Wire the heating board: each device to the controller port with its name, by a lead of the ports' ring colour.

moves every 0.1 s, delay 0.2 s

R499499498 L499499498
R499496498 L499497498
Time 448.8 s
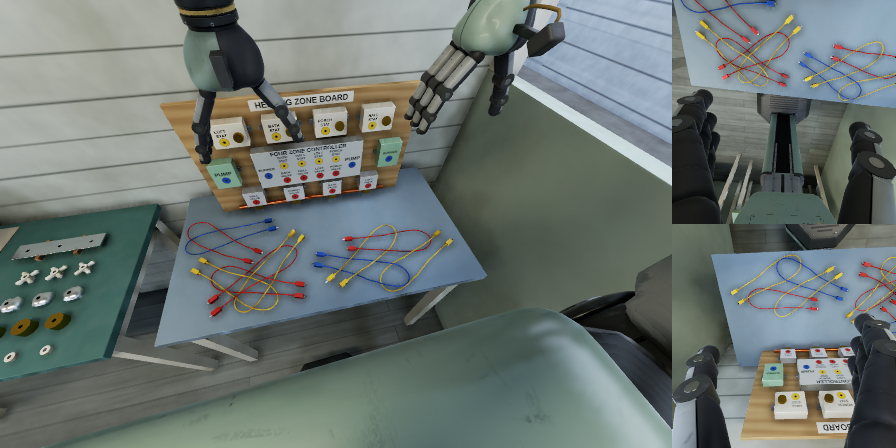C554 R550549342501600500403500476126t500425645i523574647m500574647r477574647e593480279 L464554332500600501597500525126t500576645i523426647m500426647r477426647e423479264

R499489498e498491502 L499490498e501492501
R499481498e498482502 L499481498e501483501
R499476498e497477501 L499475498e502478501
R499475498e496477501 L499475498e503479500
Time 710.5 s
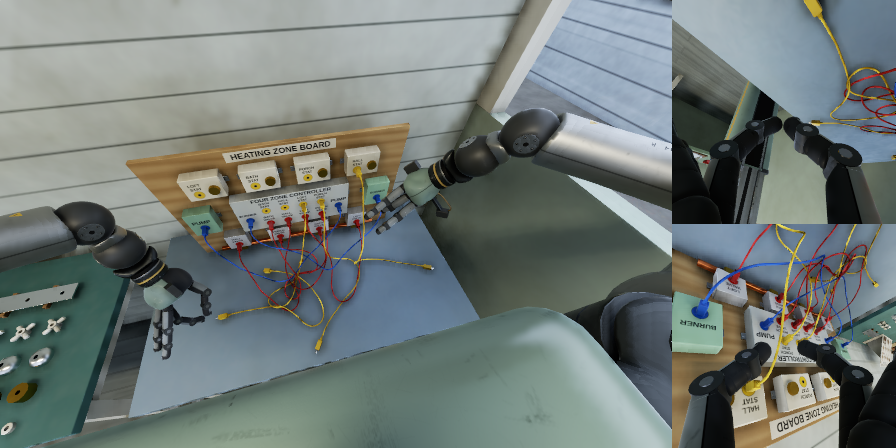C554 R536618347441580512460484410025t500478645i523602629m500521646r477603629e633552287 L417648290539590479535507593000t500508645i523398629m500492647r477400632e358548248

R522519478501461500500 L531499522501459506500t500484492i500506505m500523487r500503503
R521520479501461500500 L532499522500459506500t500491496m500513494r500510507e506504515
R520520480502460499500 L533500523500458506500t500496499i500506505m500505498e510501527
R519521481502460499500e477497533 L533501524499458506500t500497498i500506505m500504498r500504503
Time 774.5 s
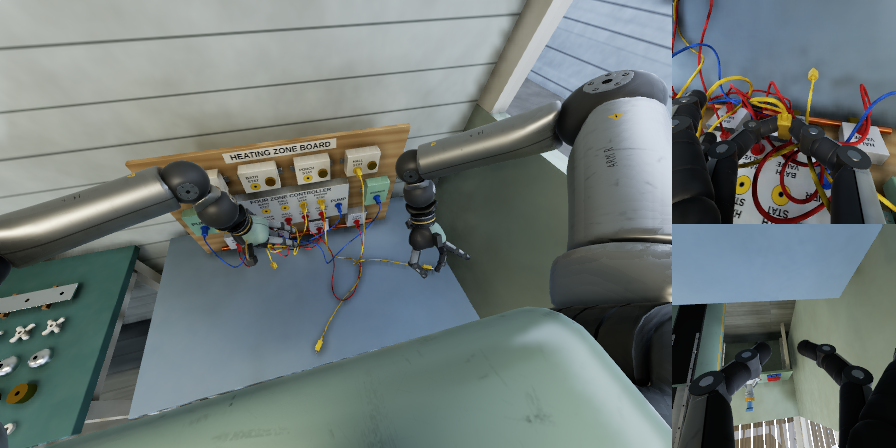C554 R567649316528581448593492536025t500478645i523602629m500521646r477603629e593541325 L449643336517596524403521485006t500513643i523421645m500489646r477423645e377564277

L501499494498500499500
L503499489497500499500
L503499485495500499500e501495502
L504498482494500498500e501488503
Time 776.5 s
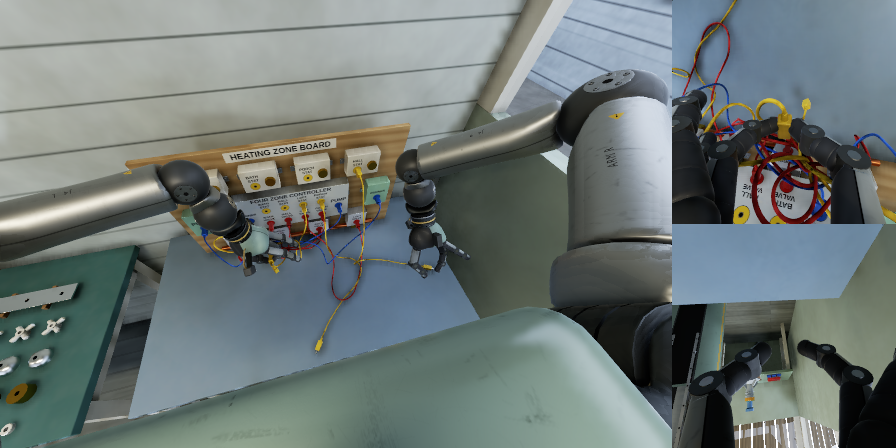C554 R567649316528581448593492536025t500478645i523602629m500521646r477603629e593541325 L452642323521597508404522481006t500513643i523421645m500489646r477423645e377559278

hold
hold
hold
hold
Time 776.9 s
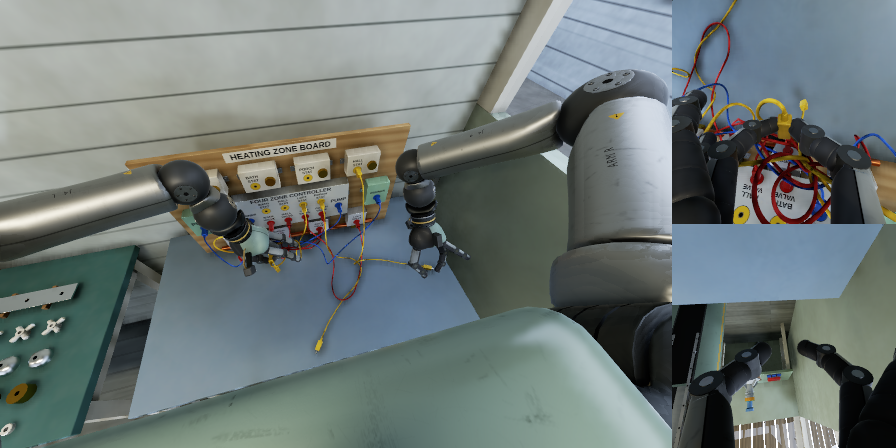C554 R567649316528581448593492536025t500478645i523602629m500521646r477603629e593541325 L452642323521597508404522481006t500513643i523421645m500489646r477423645e377559278

hold
hold
hold
hold
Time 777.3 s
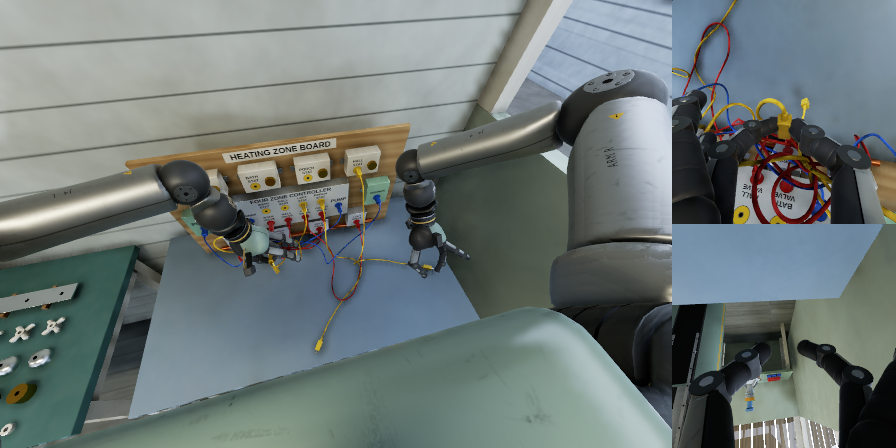C554 R567649316528581448593492536025t500478645i523602629m500521646r477603629e593541325 L452642323521597508404522481006t500513643i523421645m500489646r477423645e377559278

hold
hold
hold
hold
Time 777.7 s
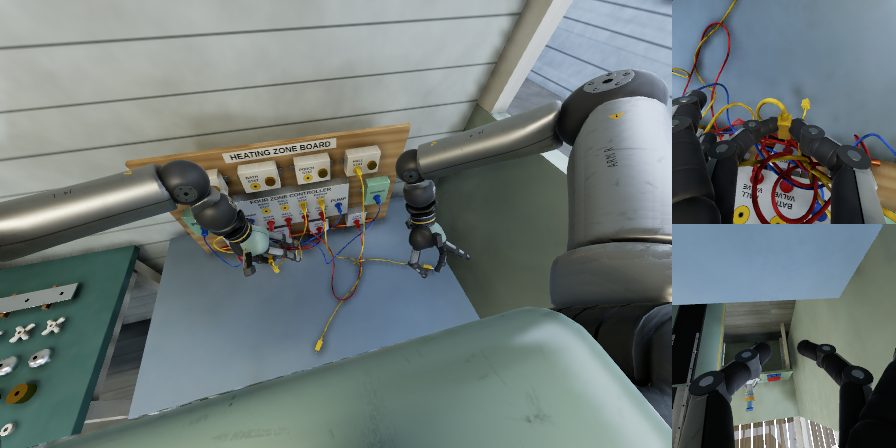C554 R567649316528581448593492536025t500478645i523602629m500521646r477603629e593541325 L452642323521597508404522481006t500513643i523421645m500489646r477423645e377559278

hold
hold
hold
hold
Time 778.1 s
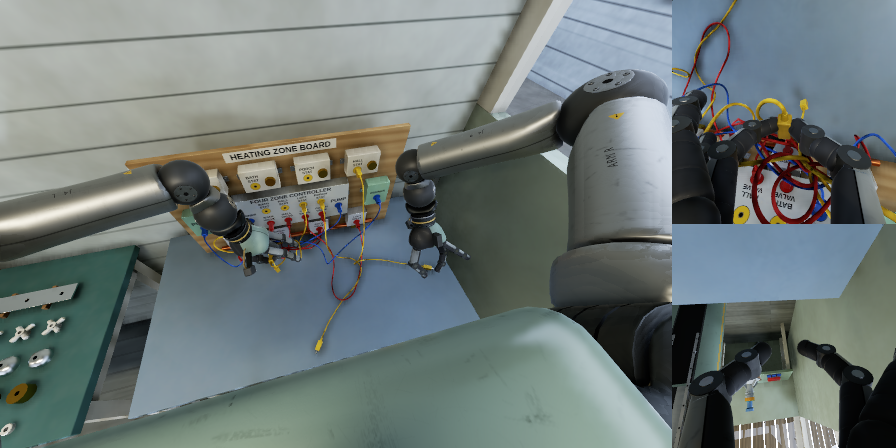C554 R567649316528581448593492536025t500478645i523602629m500521646r477603629e593541325 L452642323521597508404522481006t500513643i523421645m500489646r477423645e377559278

hold
L499497497499500500500
L499494496497500499500
L499488495494500498500e501488502
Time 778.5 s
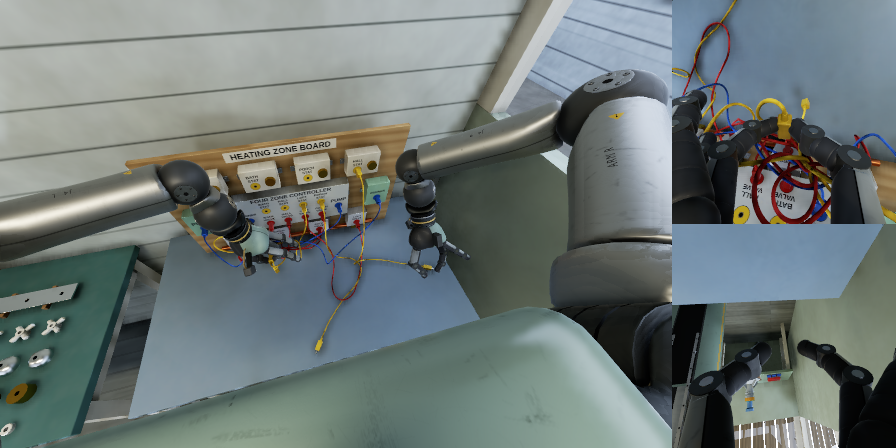C554 R567649316528581448593492536025t500478645i523602629m500521646r477603629e593541325 L452642323521598508404522481006t500513643i523421645m500489646r477423645e377559278

L498483494492500498500e502479505
L497480495491500498500e503475505
L497478495491500498500e504474504
L497479496492500498500e504476503
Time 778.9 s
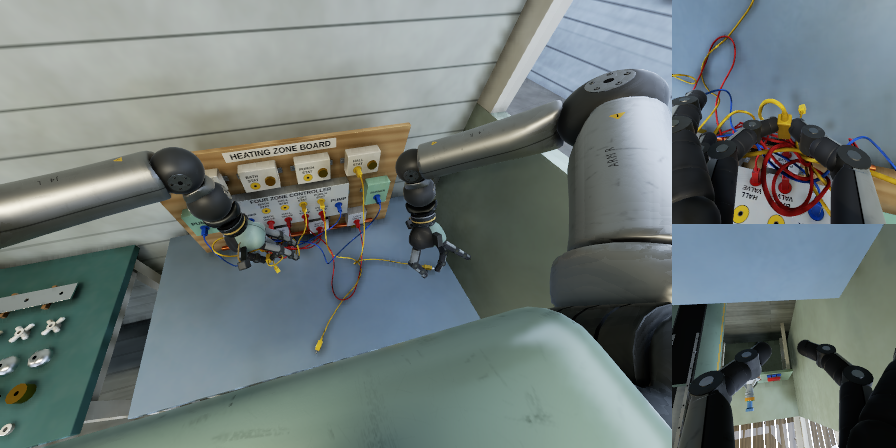C554 R567649316528581448593492536025t500478645i523602629m500521646r477603629e593540325 L451635321524597497405523478006t500513643i523421645m500489646r477423645e378551279

L497481497492500498500e506480504
L498485498494500499500e506483504
L499491499497500499500e506486503
L500496499e504493502
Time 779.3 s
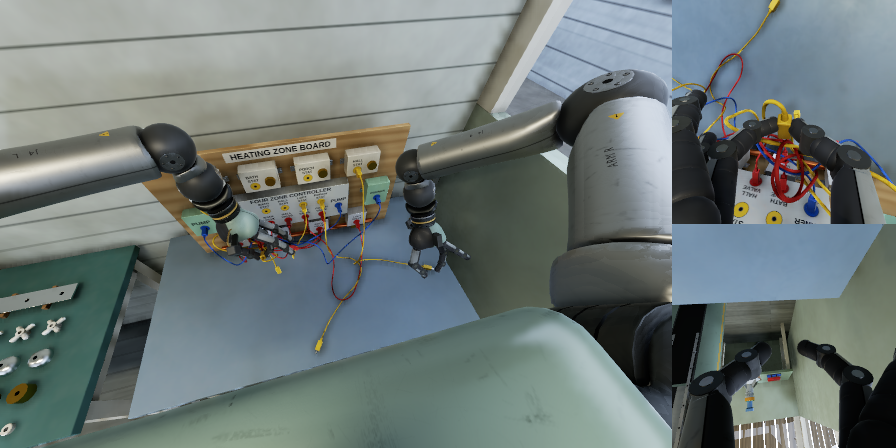C554 R567649316528581448593492536025t500478645i523602629m500521646r477603629e593541325 L450628320526596487406523476006t500513643i523421645m500489646r477423645e379544279

Le503498502
hold
hold
hold
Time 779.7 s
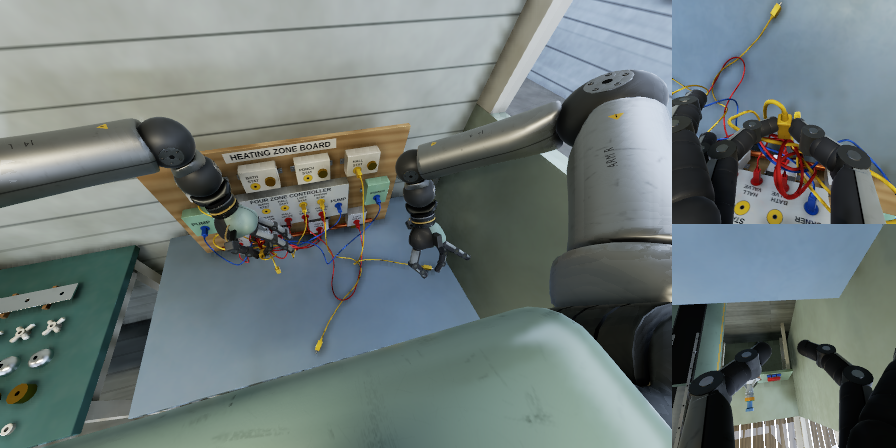C554 R567649316528581448593492536025t500478645i523602629m500521646r477603629e593541325 L450627320527595485406523475006t500513643i523421645m500489646r477423645e380540280

hold
hold
L501495497
L505490497
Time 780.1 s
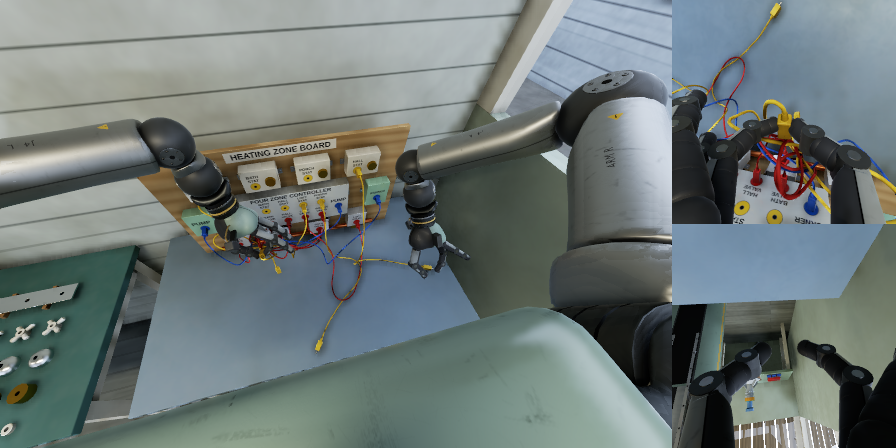C554 R567649316528581448593492536025t500478645i523602629m500521646r477603629e593541325 L450627320527595485406523475006t500513643i523421645m500489646r477423645e380540280

L510483500
L515478504e514480508
L515479514505500502500e515477508
L512483522511500503500e513484507
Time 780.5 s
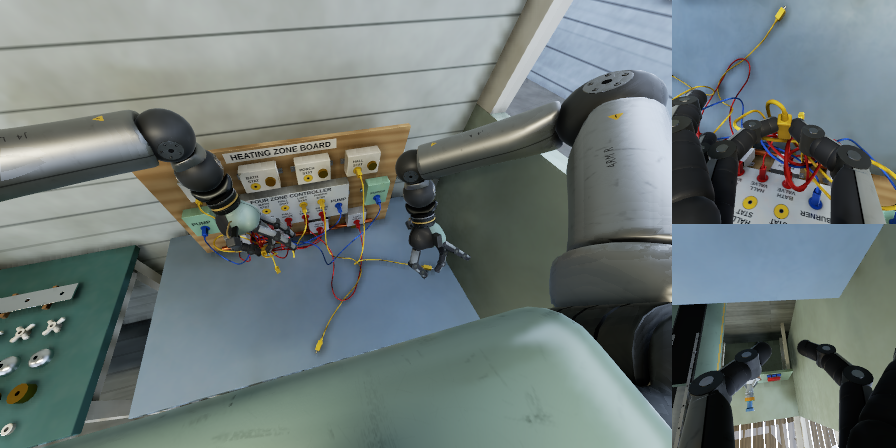C554 R567649316528581448593492537025t500478645i523602629m500521646r477603629e594541325 L454621321527595486406523475006t500513643i523421645m500489646r477423645e382535281

L506490521513500503500e506492503
L500496516513500503500e501497500
L498499512512500503500e498498498
L498499512512500503500
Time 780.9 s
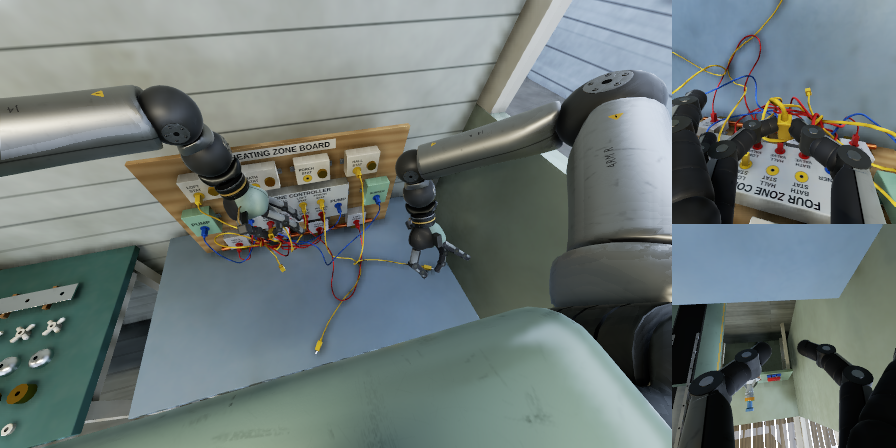C554 R567649316528581448593492536025t500478645i523602629m500521646r477603629e593541325 L457616329523597500405522479006t500513643i523421645m500489646r477423645e385531282

L498500512512500503500
L498501512512500502500
L497501512513500503500
L496503513513500503500
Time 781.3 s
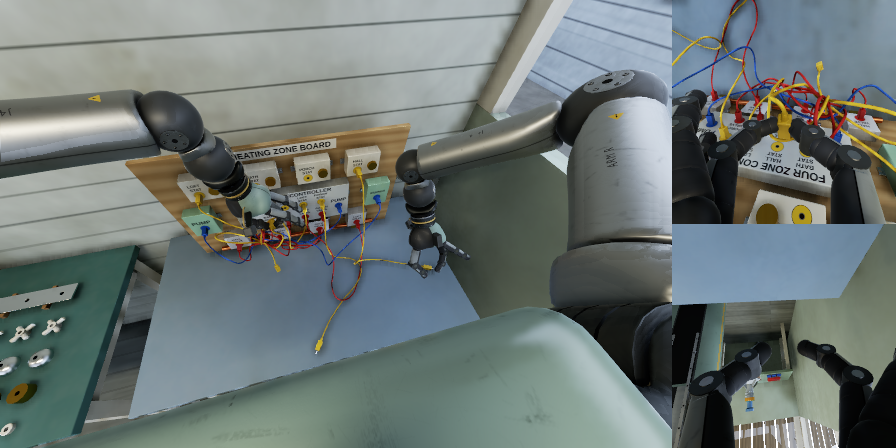C554 R567649316528581448593492537025t500478645i523602629m500521646r477603629e593541325 L456616336518597519404521483006t500513643i523421645m500489646r477423645e384530281

L493507518513500503500
L490512523513500503500
L488518523509500502500
L488520518
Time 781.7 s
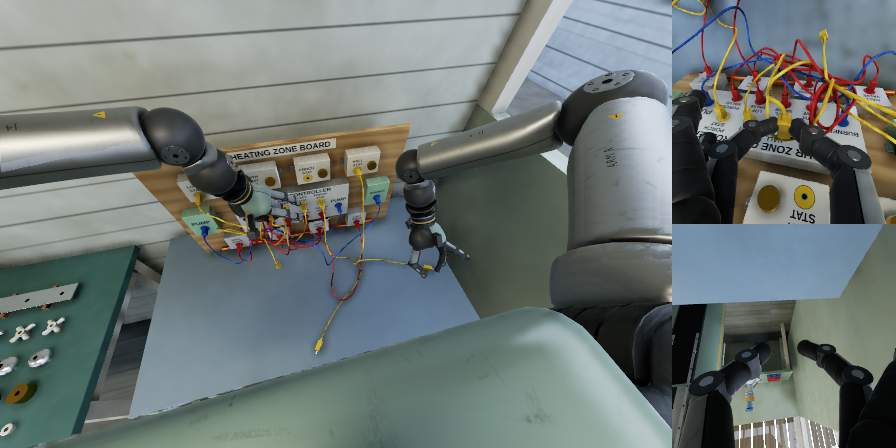C554 R567649316528581448593492536025t500478645i523602629m500521646r477603629e593541325 L453620345513592537403519487006t500513643i523421645m500489646r477423645e383533282

L490517511
L494510505
L497504501
L500500499
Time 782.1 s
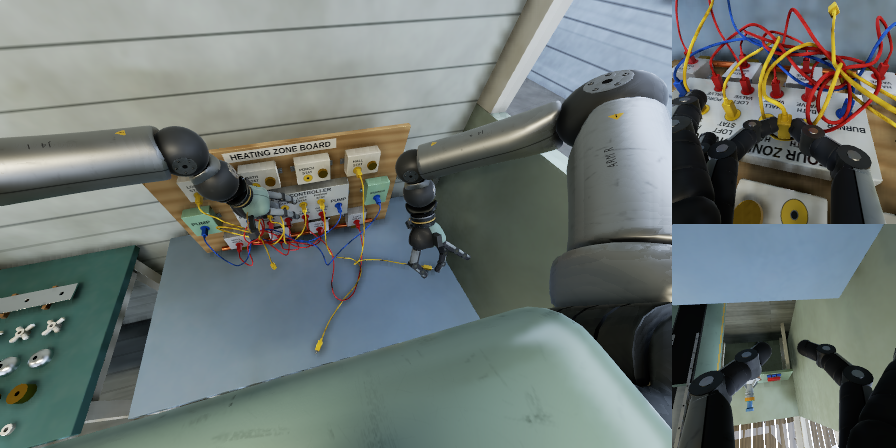C554 R567649316528581448593492537025t500478645i523602629m500521646r477603629e593541325 L450626351513591540403519487006t500513643i523421645m500489646r477423645e383538282

hold
hold
hold
hold
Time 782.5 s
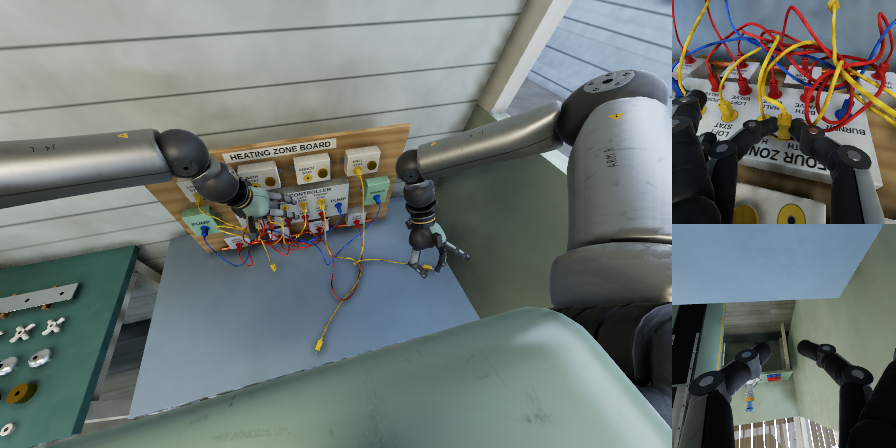C554 R567649316528581448593492536025t500478645i523602629m500521646r477603629e593541325 L449627351513591540403519487006t500513643i523421645m500489646r477423645e382539282

hold
hold
hold
L502497494498500500500
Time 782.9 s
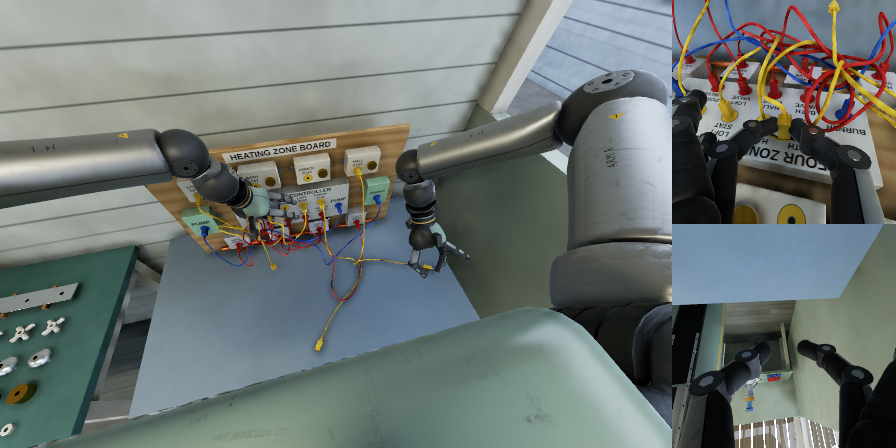C554 R567649316528581448593492536025t500478645i523602629m500521646r477603629e593541325 L449627351513591540403519487006t500513643i523421645m500489646r477423645e383539282

L504495489496500499500
L505493486493500498500
L505493485491500498500
L506493484490500497500
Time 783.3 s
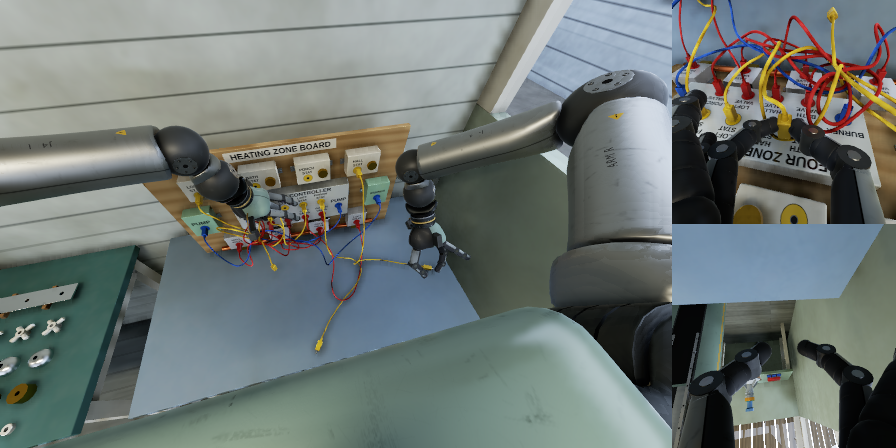C554 R567649316528581448593492536025t500478645i523602629m500521646r477603629e593541325 L451626347514593534403520486006t500513643i523421645m500489646r477423645e383537282

L507493484490500497500
L506493484488500497500
L507493484486500497500
L507492484485500497500
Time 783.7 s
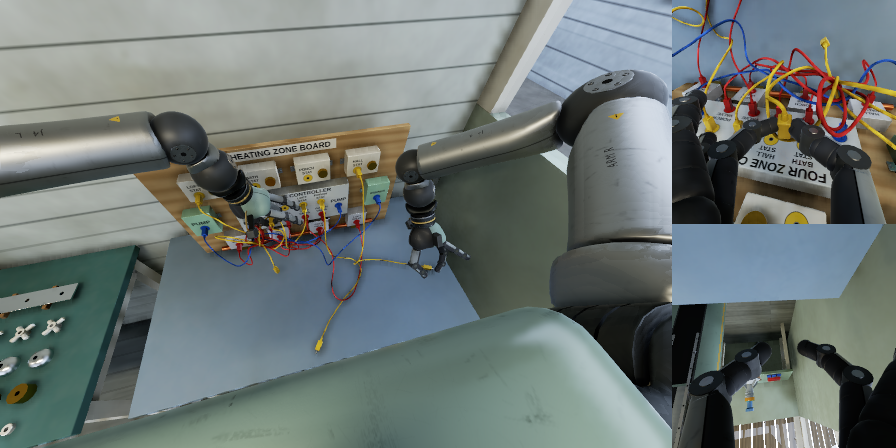C554 R567649316528581448593492536025t500478645i523602629m500521646r477603629e593541325 L454623341518596519404521483006t500513643i523421645m500489646r477423645e384536283

L506492483485500496500
L505494485484500496500
L505495486482500496500
L505495487482500496500e518495512
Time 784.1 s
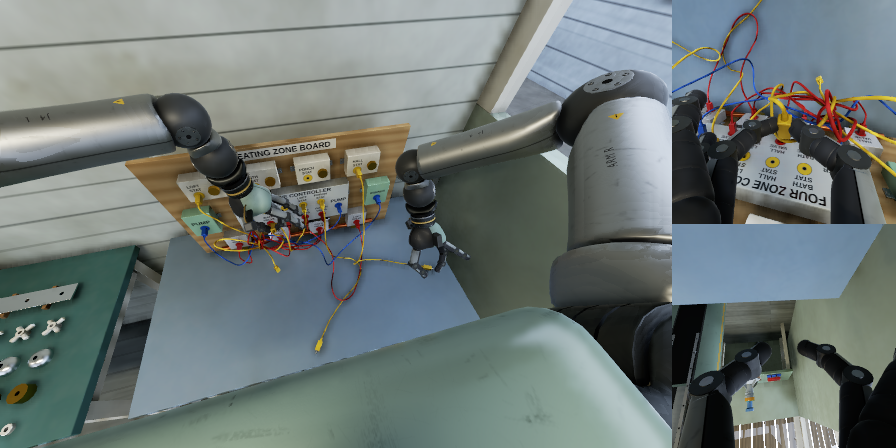C554 R567649316528581448593492537025t500478645i523602629m500521646r477603629e593541325 L457620334523597497405522478006t500513643i523421645m500489646r477423645e387535286

L505495488482500495500e519490511
L503496491483500495500e522490512
L502497493484500496500e525492513
L501498494484500496500e528493514
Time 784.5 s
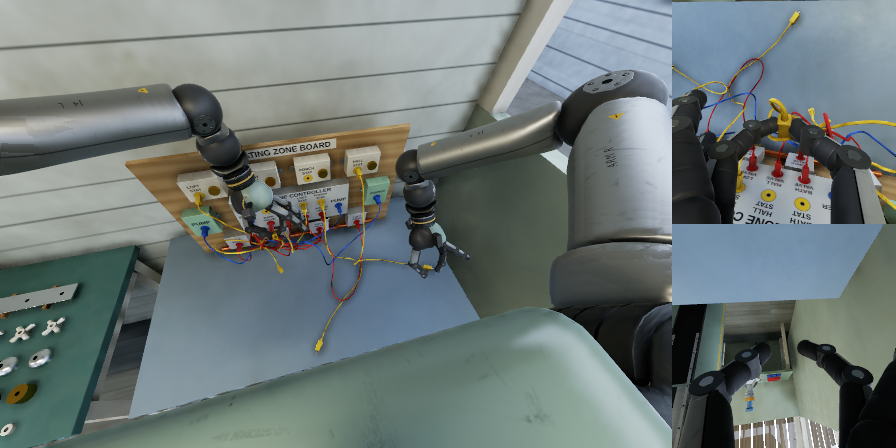C554 R567649316528581448593492537025t500478645i523602629m500521646r477603629e593541325 L459619329530591471407522472006t500513643i523421645m500489646r477423645e395532290

L501498495484500496500e531495515
L501499497486500497500e531500515
L500499498488500497500
L500499498493500498500
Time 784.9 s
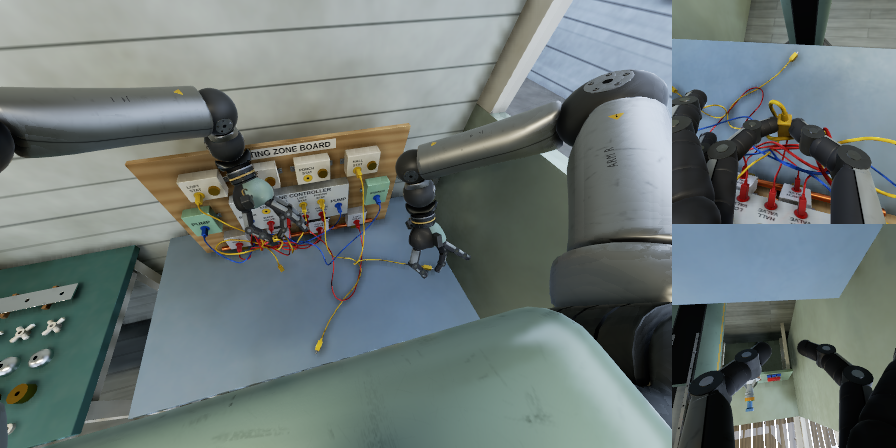C554 R567649316528581448593492537025t500478645i523602629m500521646r477603629e593541325 L460618327534581453408520468006t500513643i523421645m500489646r477423645e403530294

hold
hold
hold
hold
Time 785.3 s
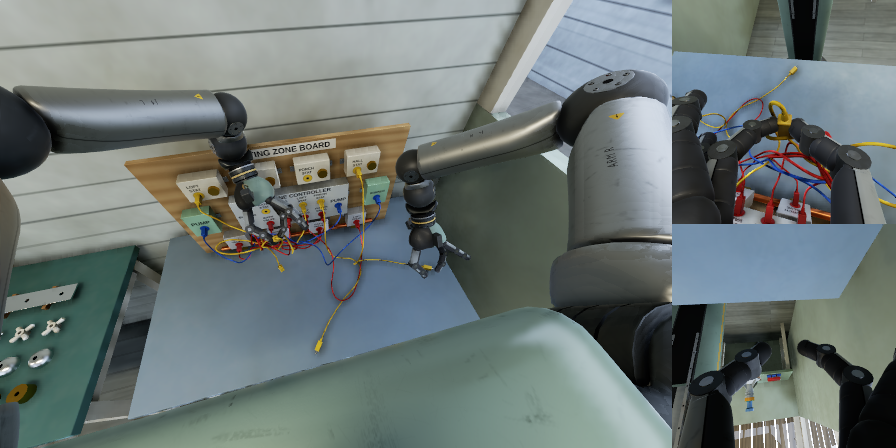C554 R567649316528581448593492537025t500478645i523602629m500521646r477603629e593541324 L460618327536576446408520466006t500513643i523421645m500489646r477423645e410531297

hold
hold
L499500498
hold
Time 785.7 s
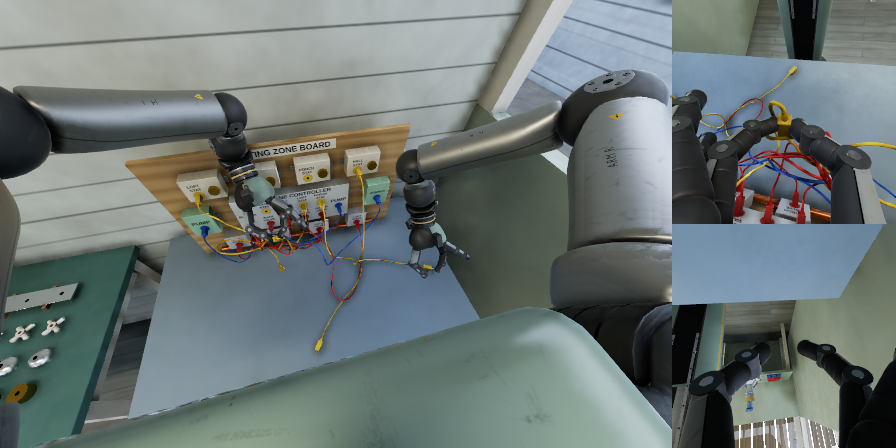C554 R567649316528581448593492536025t500478645i523602629m500521646r477603629e593541325 L460618327536576446408519466006t500513643i523421645m500489646r477423645e410531297

hold
hold
hold
hold
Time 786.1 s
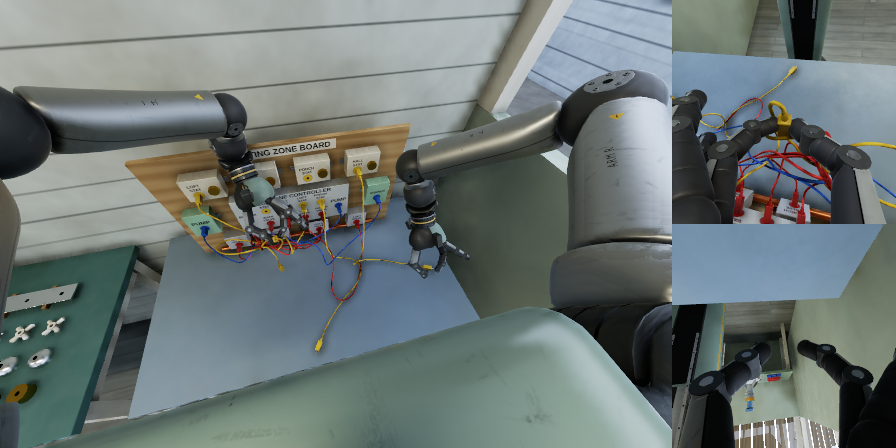C554 R567649316528581448593492536025t500478645i523602629m500521646r477603629e593541325 L460618327536576446408519466006t500513643i523421645m500489646r477423645e410531297

hold
hold
hold
hold
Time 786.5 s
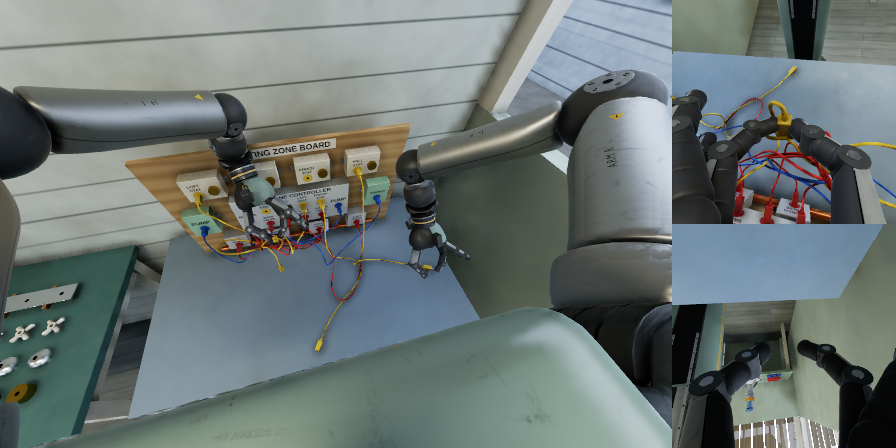C554 R567649316528581448593492536025t500478645i523602629m500521646r477603629e593541325 L460618327536576446408519466006t500513643i523421645m500489646r477423645e410531297

hold
L499502500502500500500
L498505502504500501500
L498506502507500502500
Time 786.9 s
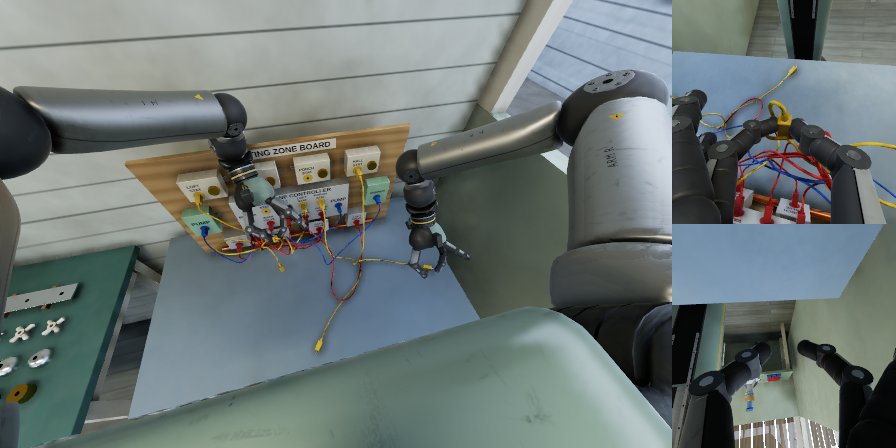C554 R567649316528581448593492536025t500478645i523602629m500521646r477603629e593541325 L460618327536577447408520466006t500513643i523421645m500489646r477423645e410531297

L498506502511500502500
L498506502513500503500
L498505503514500503500
L499504503515500503500
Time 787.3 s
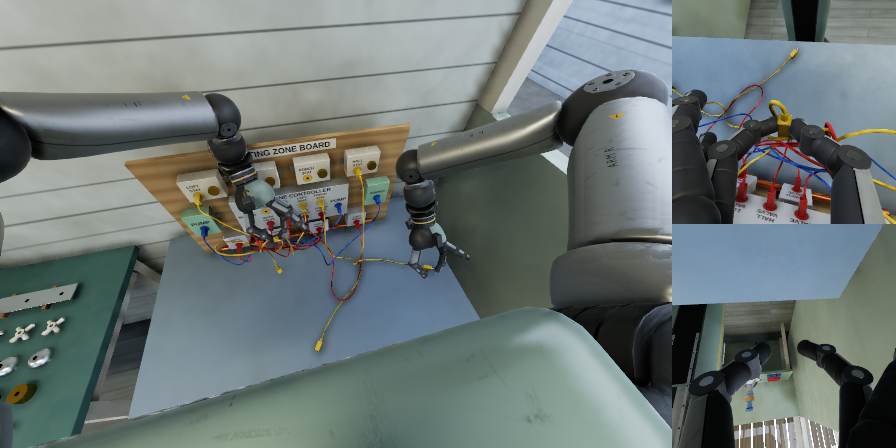C554 R567649316528581448593492536025t500478645i523602629m500521646r477603629e593541325 L459622329533585459407521469006t500513643i523421645m500489646r477423645e403532294

L499504503516500504500
L499504503517500504500
L498503503517499504500
L498502503517499504500e487495490
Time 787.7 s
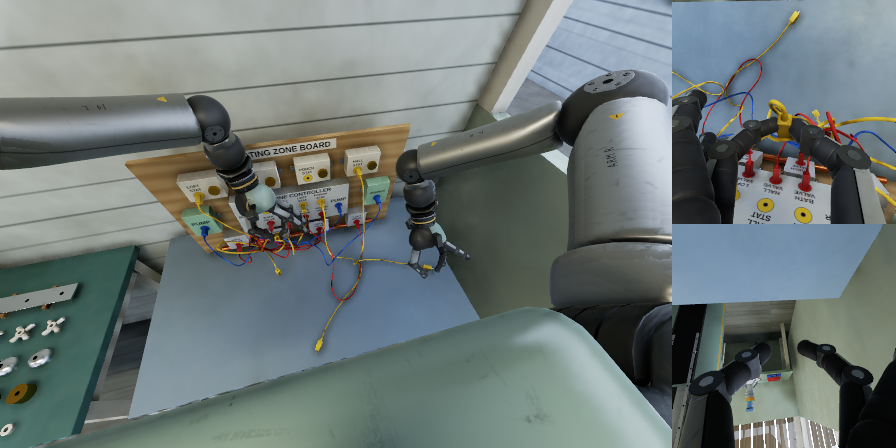C554 R567649316528581448593492536025t500478645i523602629m500521646r477603629e593541325 L459624331528593477406522474006t500513643i523421645m500489646r477423645e397531291

L498502504518500504500
L498503504518501504500
L499503504517500504500
L498503505516500504500
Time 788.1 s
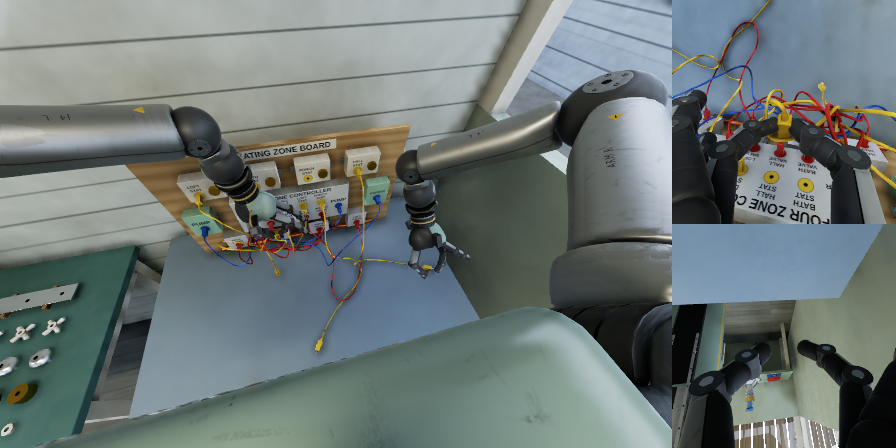C554 R567649316528581448593492536025t500478645i523602629m500521646r477603629e593541325 L458626335521598505405522480006t500513643i523421645m500489646r477423645e389529285

L498502506516500504500
L497503507516500504500e496500497
L497503508516500503500e499502499
L494505515512500502500e498505500
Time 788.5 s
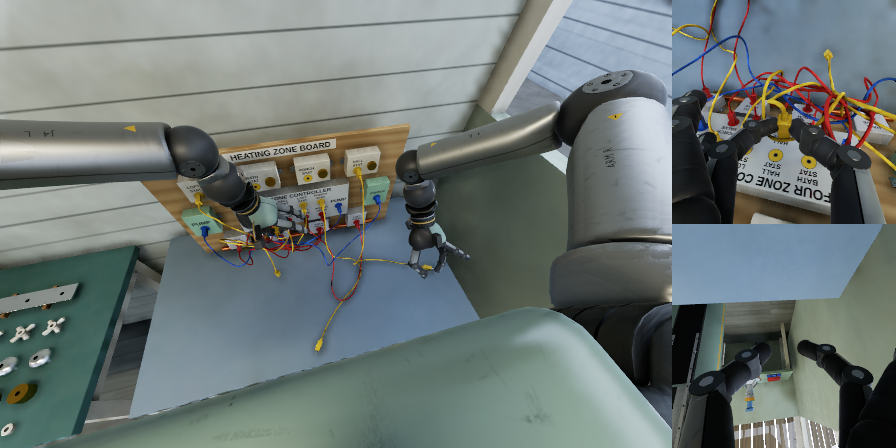C554 R567649316528581448593492536025t500478645i523602629m500521646r477603629e593541325 L457627338515595528403520485006t500513643i523421645m500489646r477423645e387529284

L490507523508500502500
L485512523
L482516518
L481519509
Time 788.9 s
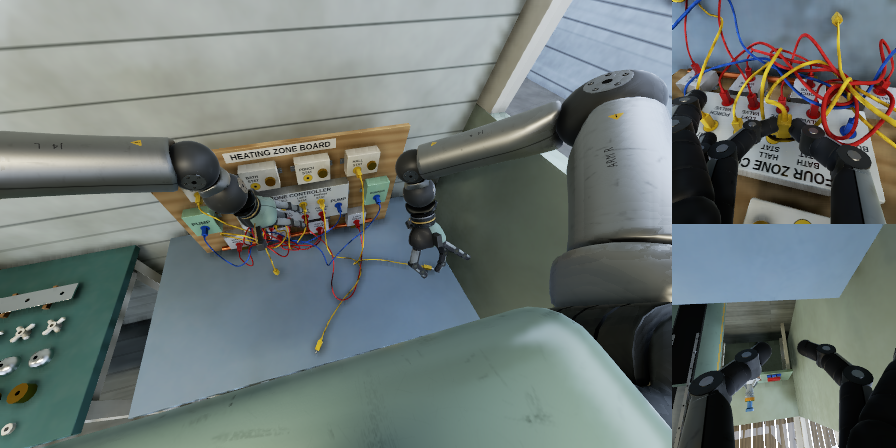C554 R567649316528581448593492536025t500478645i523602629m500521646r477603629e593541325 L454630346513591540403519487006t500513643i523421645m500489646r477423645e387531284

L482519501
L487514496
L492508495
hold
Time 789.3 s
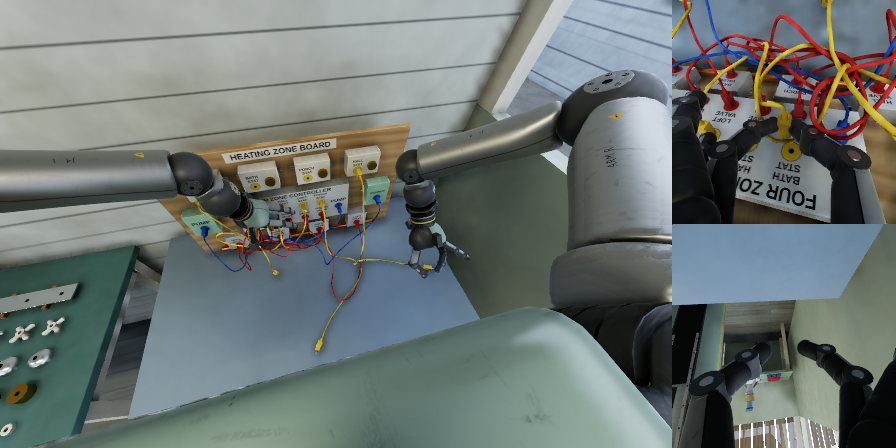C554 R567649316528581448593492537025t500478645i523602629m500521646r477603629e593541325 L446638350513591540403519487006t500513643i523421645m500489646r477423645e384537283

L499501499
L500500499
hold
hold
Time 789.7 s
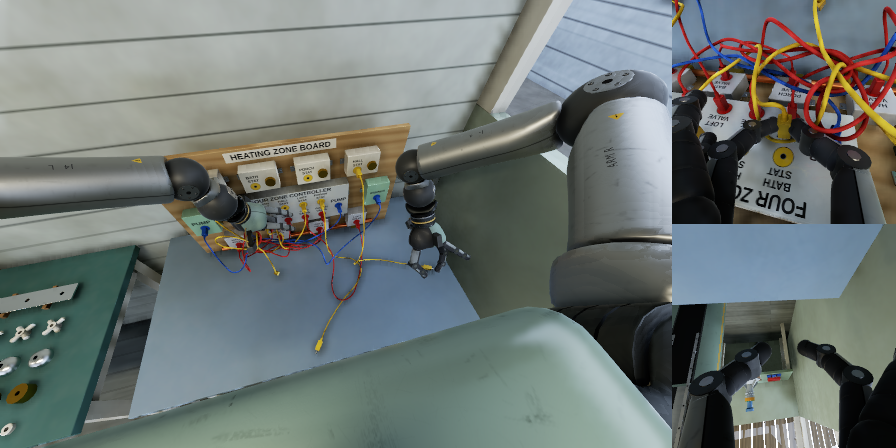C554 R567649316528581448593492536025t500478645i523602629m500521646r477603629e593541325 L445640349513591540403519487006t500513643i523421645m500489646r477423645e382538282

hold
L499497503501500500500
L498495507502499500500
L498494510503499500500e503497502
L497494510
L497495509502500500500
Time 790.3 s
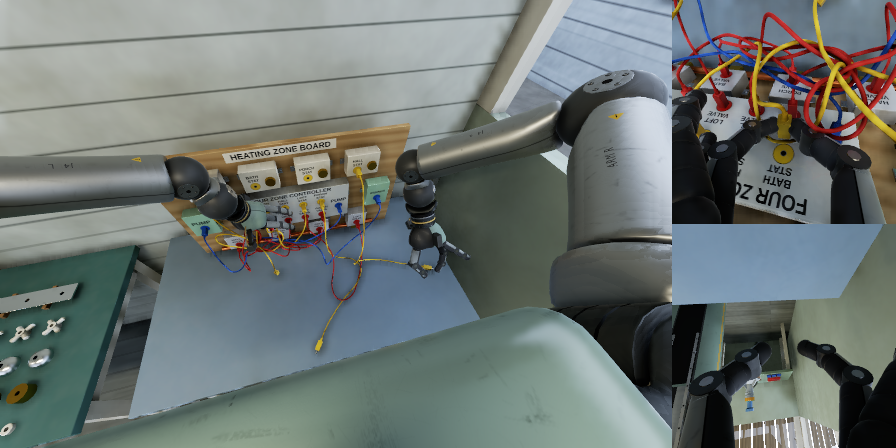C554 R567649316528581448593492537025t500478645i523602629m500521646r477603629e593541325 L445638351512590542403519487006t500513643i523421645m500489646r477423645e383538282

L498497507
L498498505
L498499504
L498499505
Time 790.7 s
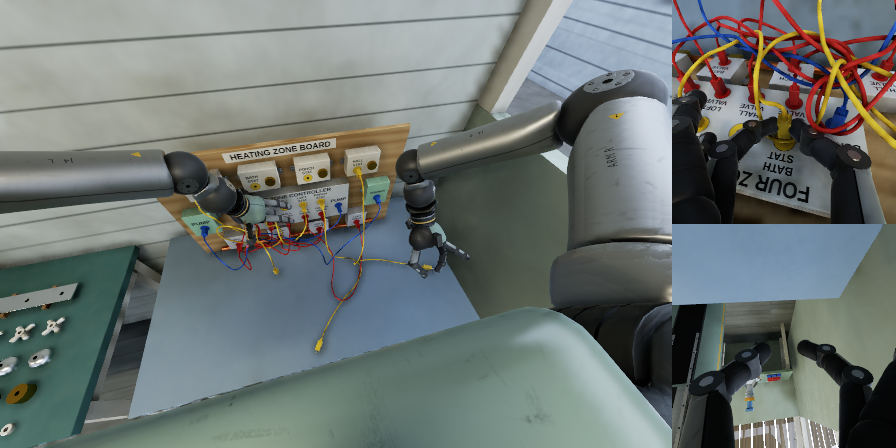C554 R567649316528581448593492536025t500478645i523602629m500521646r477603629e593541325 L444637355512589543403519487006t500513643i523421645m500489646r477423645e383537282

L498499506
L498499507
L497499508
L496499510
